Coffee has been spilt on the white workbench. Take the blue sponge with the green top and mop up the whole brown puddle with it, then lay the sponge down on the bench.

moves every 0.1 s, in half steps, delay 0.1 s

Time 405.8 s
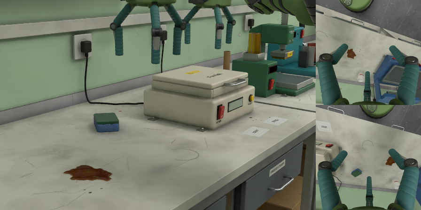C515 R535539538500600500514500401102e575511587 L500534458500600500515500401102e538490400

hold
R495510504501502502500
R488524512502508504500
R471550524503516507500
R456574539506526508500
R442594552508534512500
R429604563509538516500
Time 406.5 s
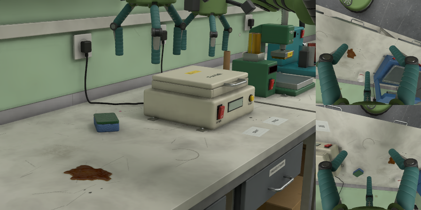C515 R532545541498600501508502400102e579510588 L500534458500600500515500401102e538490400

R422606570510540517500
R416604575510540517500
R412600582510542517500
R406594584508542518500
R403586587510542517500
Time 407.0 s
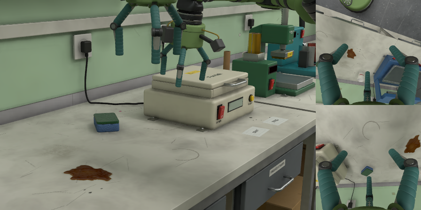C515 R517565554489599509481507402102e580510588 L500534458500600500515500401102e538490400

R400580589511542519500
R397572593511542519500
R394566596511542519500
R392558597510542517500
R391552598510542517500
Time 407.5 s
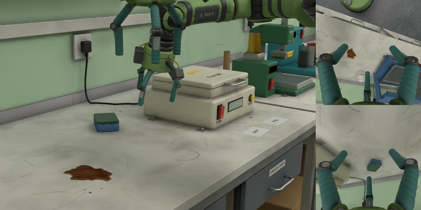C515 R498580571482597519454509412102e572519586 L500534458500600500515500401102e538490400

R390544596510542517500
R392536595510540517500
R405528582508534514500
R425520567507524510500
R449514543505514506500
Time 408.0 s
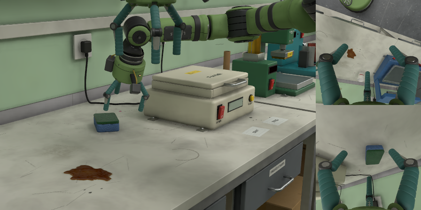C515 R477589590479593530431508428102e558532578 L500534458500600500515500401102e538490400

R471506524502508505500
hold
hold
hold
hold
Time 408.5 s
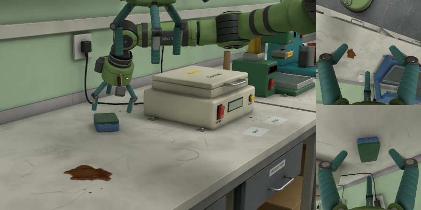C515 R471591595479592533426507433102e553534574 L500534458500600500515500401102e538490400

R494514507
R490530516
R483550525
R478560530500500500490
R480556529
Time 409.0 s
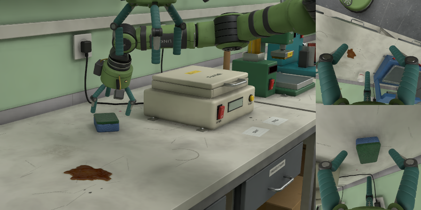C515 R469594597478592533426507433102e551535572 L501534458500600500515500401102e538490400

R484544523
R491528513
R496514506
hold
R499502503500500500460
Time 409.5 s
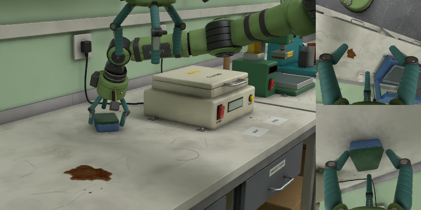C515 R466603601479592533426507433092e546538567 L500534458500600500514500401102e538490400

R500500500500500500460
R500500500500500500460
R499500498500500500473
hold
hold
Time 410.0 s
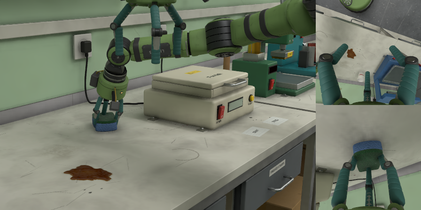C515 R466602601478592533426507433052e546538567 L501534458500600500515500401102e538490400

hold
hold
hold
hold
R499488494500498500500
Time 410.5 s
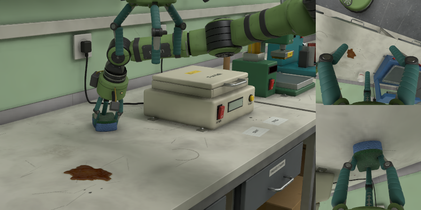C515 R466602601478592533426507433051e546538567 L501534458500600500515500401102e538490400

R501472482500494500500
R499456454500486500500
R499448424500478500500
R500458393500472500500
R501474372500466500500
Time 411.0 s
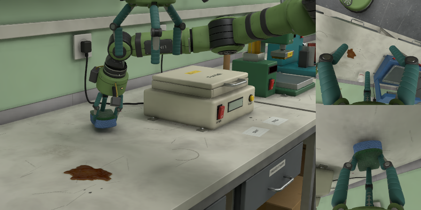C515 R466597596476592532430507429051e549537570 L500534458500600500515500401102e538490400

R500490359500464500500
R500498355500464500500
R500502353499464498500
R500502353499464498500
R499502351499462498500
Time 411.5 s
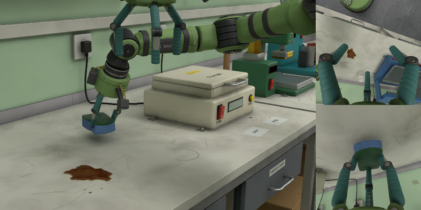C515 R466594570470592526448507415051e551537572 L500534458500600500515500401102e538490401

R499502351500462500500
R500504353498462501500
R501508357498464501500
R500524368500466500500
R499538386500470500500
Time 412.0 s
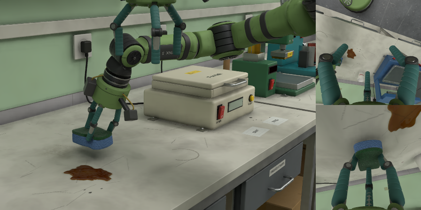C515 R466595541464592518471507405051e547541567 L500534458500600500515500401102e538490401

R500548417500476500500
R500546447498484501500
R502534475
R501518488
hold
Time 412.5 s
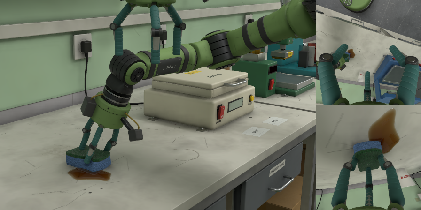C515 R466602525462592512486507401051e543545560 L500534458500600500515500401102e538490400

hold
hold
hold
hold
R492502486
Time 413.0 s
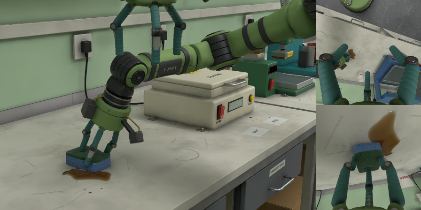C515 R466603525461591512486507401051e544546560 L500534458500600500515500401102e538490400

R481502471
R462502449
R451502434
R443502423
R445502417
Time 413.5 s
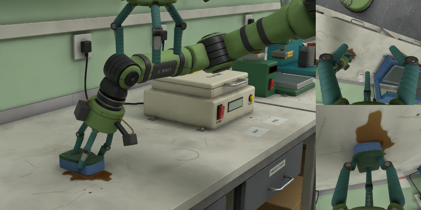C515 R462603519462592512486507401051e539547554 L501534458500600500515500401102e538490400

R468502416
R497502416
R533502422
R559502432
R578502463e522522519
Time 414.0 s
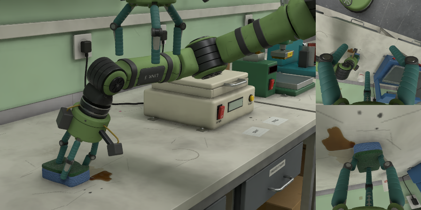C515 R457603503462592512486507401051e532548541 L500534458500600500515500401102e538490401

R584504497e533520544
R582504535e543514566
R575504560
R570504578501500497500
R566502584
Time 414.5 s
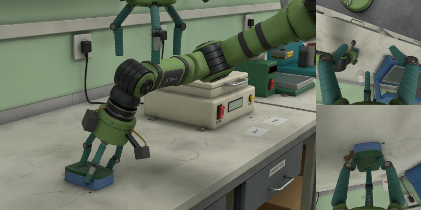C515 R471603502461591511487506401051e538551549 L500534458500600500515500401102e538490400

R562492584
R559480581
R554464576
R549452570
R543456562
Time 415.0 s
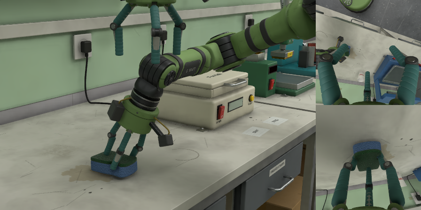C515 R483601517462592511487507401051e548546565 L500534458500600500515500401102e538490401

R536468552
R525484535
hold
hold
hold
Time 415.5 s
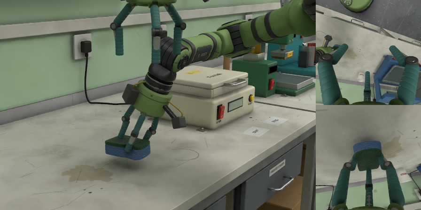C515 R489595526462592512487507401051e555540574 L500534458500600500515500401102e538490401

hold
R500516500
R500532500
R500544500
R500544500500500500540
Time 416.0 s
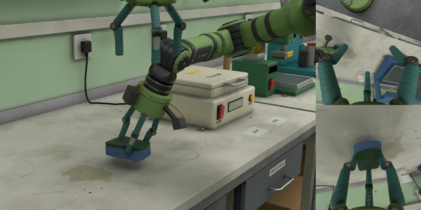C515 R489596526462592512487507401051e555540574 L500534458500600500515500401102e538490401

R500530500500500500540
R500516500500500500540
R500506500500500500535
hold
hold
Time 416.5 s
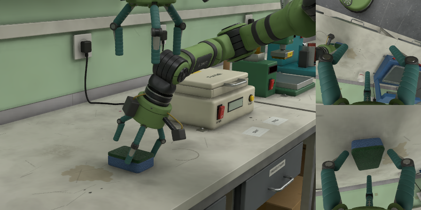C515 R489602526462592512487507401101e556542573 L500534458500600500515500401102e538490401

hold
hold
R506486499
R513468499
R520438495
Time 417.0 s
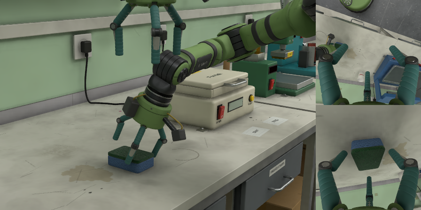C515 R489602526462592512487507401102e556542573 L500534458500600500515500401102e538490401

R524416494
R525398491
R524394494
R517408494
R514428496
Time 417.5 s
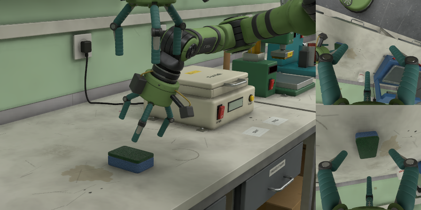C515 R494586525462592511487507401102e556536575 L500534458500600500515500401102e538490401

R508456499
hold
hold
hold
hold
